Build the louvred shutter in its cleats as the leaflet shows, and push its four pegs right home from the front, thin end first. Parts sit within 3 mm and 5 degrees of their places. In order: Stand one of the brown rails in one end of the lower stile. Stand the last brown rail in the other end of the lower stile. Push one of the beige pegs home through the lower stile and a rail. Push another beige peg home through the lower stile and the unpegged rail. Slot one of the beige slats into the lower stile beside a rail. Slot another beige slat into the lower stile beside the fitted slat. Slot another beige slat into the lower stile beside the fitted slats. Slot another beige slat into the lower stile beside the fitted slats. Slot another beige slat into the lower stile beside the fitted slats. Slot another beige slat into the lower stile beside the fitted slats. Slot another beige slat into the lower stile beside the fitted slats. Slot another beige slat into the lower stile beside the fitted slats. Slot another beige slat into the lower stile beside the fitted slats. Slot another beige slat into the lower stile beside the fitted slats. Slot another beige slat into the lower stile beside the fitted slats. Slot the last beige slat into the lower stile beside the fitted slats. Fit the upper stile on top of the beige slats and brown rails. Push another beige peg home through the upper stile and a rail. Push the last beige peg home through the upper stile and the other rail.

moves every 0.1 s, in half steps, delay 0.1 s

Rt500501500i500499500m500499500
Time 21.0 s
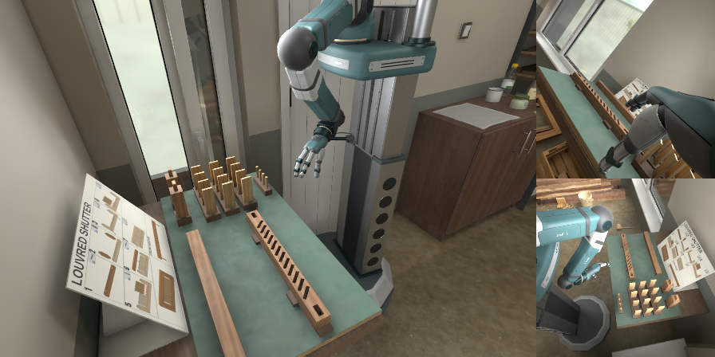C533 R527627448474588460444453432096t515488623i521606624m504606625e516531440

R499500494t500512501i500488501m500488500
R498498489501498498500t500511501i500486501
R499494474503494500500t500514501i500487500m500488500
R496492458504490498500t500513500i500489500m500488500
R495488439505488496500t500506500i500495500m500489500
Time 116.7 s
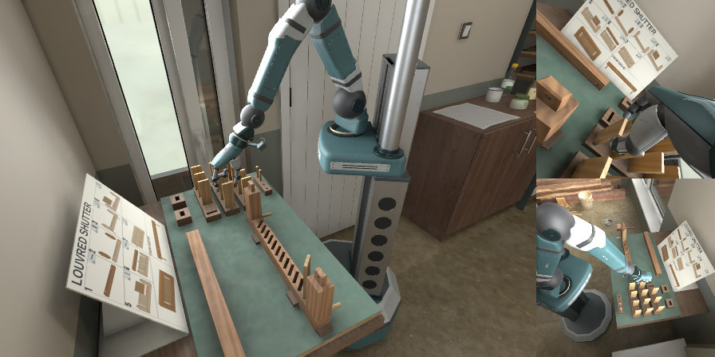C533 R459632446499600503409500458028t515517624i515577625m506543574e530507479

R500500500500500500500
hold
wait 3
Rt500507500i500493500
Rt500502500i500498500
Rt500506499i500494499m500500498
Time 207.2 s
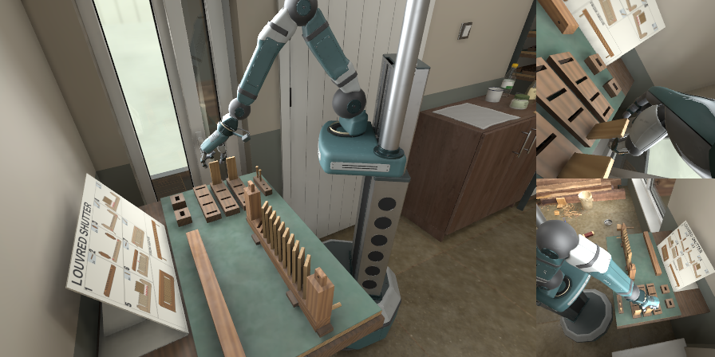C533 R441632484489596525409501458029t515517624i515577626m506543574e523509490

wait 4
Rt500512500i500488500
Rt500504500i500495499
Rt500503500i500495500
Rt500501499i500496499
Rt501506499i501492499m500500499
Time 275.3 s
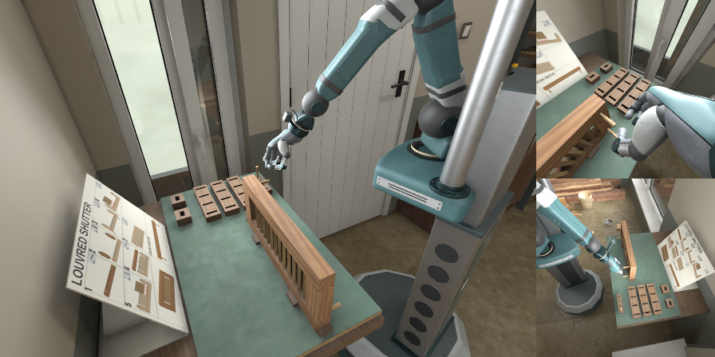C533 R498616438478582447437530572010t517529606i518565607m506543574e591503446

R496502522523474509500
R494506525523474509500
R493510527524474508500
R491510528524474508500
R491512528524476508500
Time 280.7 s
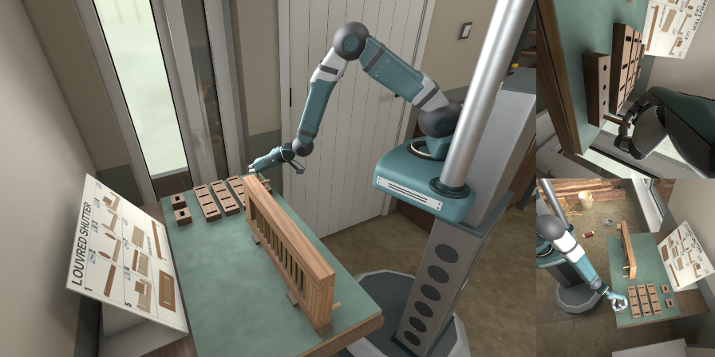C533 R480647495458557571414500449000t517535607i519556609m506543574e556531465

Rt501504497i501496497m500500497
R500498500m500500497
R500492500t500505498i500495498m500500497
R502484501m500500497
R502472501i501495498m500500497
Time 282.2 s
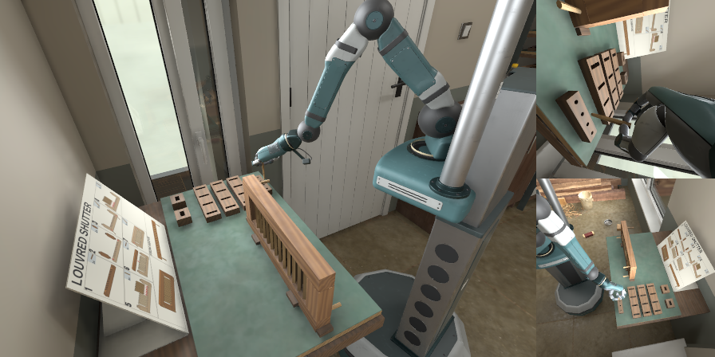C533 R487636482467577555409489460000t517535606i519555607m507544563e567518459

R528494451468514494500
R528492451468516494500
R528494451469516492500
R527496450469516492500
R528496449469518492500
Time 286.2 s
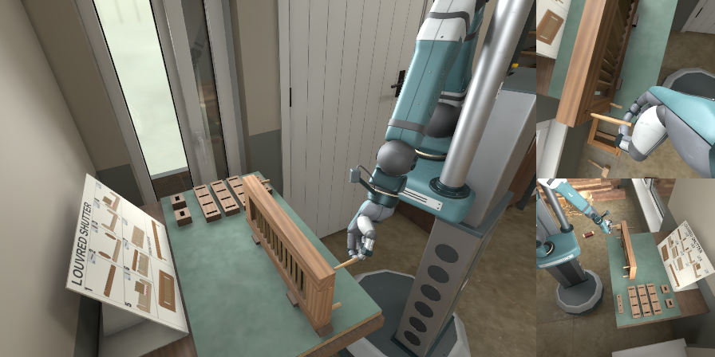C533 R541625351477549416480582553000t517535606i519555607m507544563e598505419

hold
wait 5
R498500499
R497500498501502498500
R494500495
R491500496501502498500
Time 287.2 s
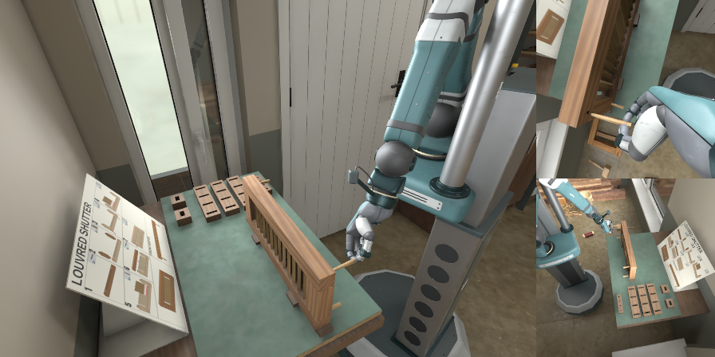C533 R540625351477549416480582554000t517535606i519555607m507544563e597505418

R492500497
R494498498
R494498498
R494500498
R494500498
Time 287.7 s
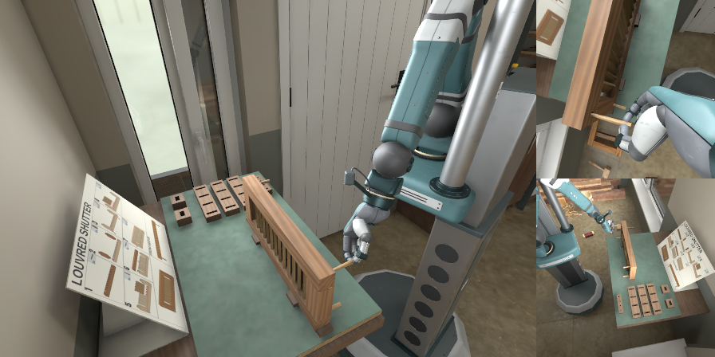C533 R538625350476550417481582554000t517535606i519555607m507544563e596506417

hold
hold
R500500500
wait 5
R496500499
R491500496
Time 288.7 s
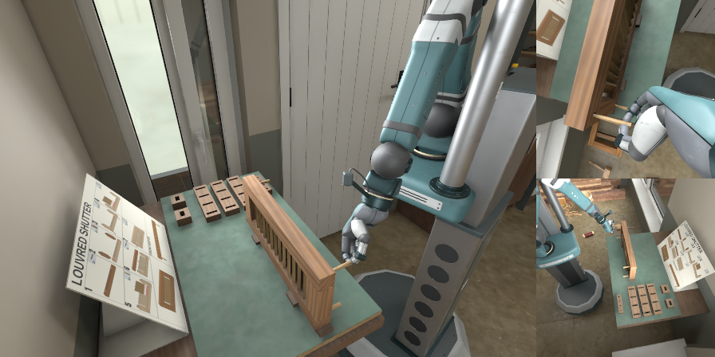C533 R538625349476550417481582554000t517535606i519555607m507544563e595506417

R485500494500500500500
R483500493
R483500493500500500500
R483498493
R485498494502500501500
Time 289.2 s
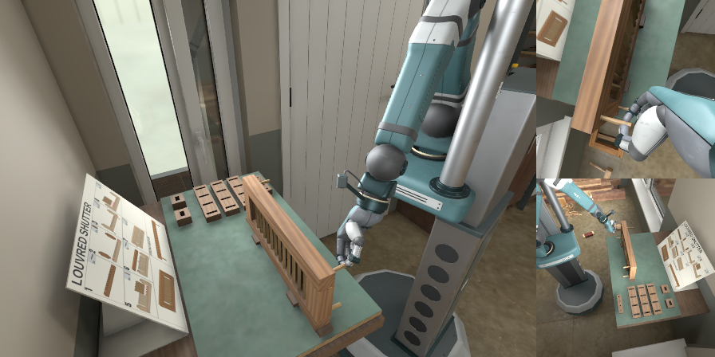C533 R534625348476550417481582555000t517535606i519555607m507544563e593508416

R488500496
R492500497
R495500496
hold
hold
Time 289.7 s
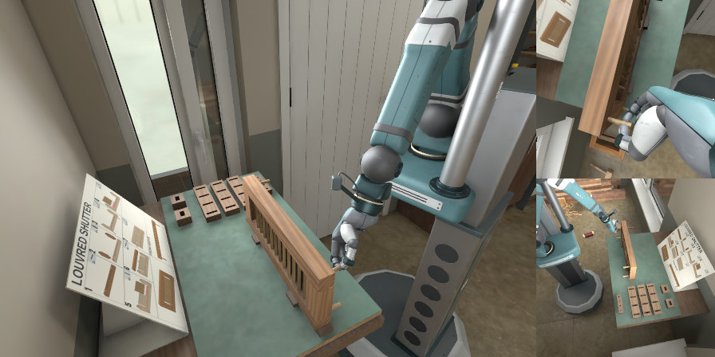C533 R531625346476551417481581555000t517535606i519555607m507544563e592509415

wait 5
Rt500502499i500497498
Rt499500500i500499500
Rt500498500i500502500
Rt501495501i500504500
R500500500t500492501i499509499m500499503
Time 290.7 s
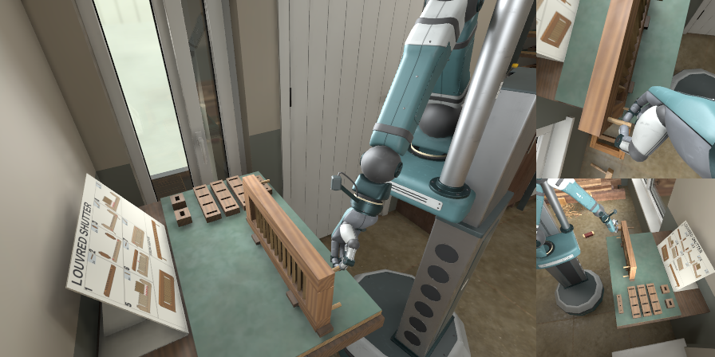C533 R531625346476551417481581555001t517534606i519555608m507544563e592509415

Rt500494501i499509500m500499506
Rt500499499i499506500m500498507
Rm500500506
R503500502m500501505
R511498505500500500500
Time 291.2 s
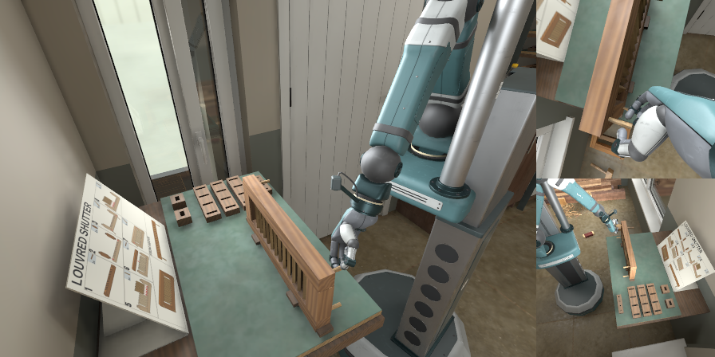C533 R531625346476551417481581555010t517528606i518565607m507543570e592509415

R520494510i500499500m500500503
R529488514498500499500
R529474514
R523456509
R517438507t499493501i499507500
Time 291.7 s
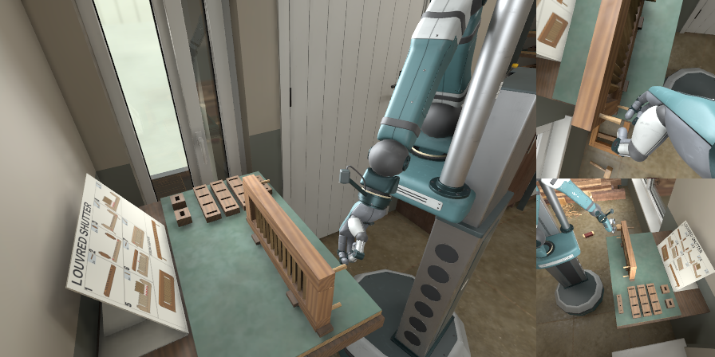C533 R536622349476550417481582554010t517529606i518564607m507543574e596506419

R515426506
R515428506
R514438505498500499500
R510454503
R507470500
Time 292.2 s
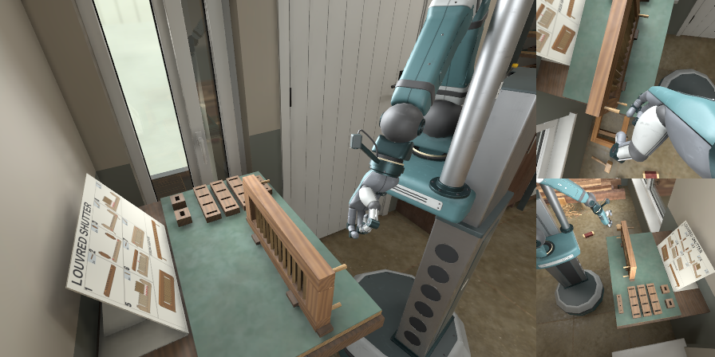C533 R540604351476550417482582554020t516522607i517571607m507543574e607500430

R504484498
hold
hold
hold
hold
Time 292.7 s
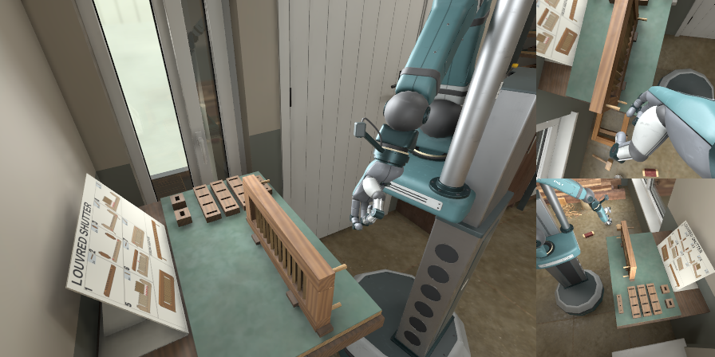C533 R541600351476550416482582554020t516522607i517571607m507543574e609499433

hold
hold
hold
hold
hold
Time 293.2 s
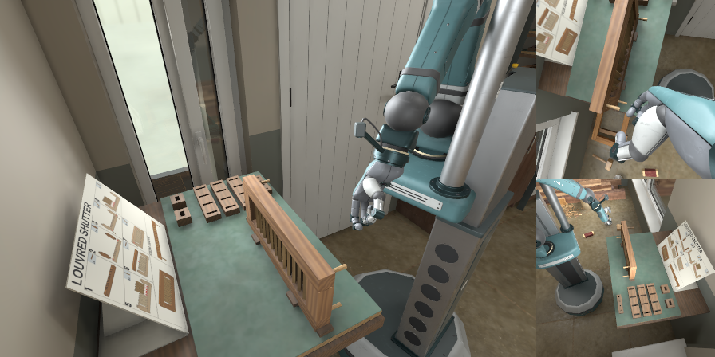C533 R541600351476550416482582554020t516522607i517571607m507543574e609499433

done
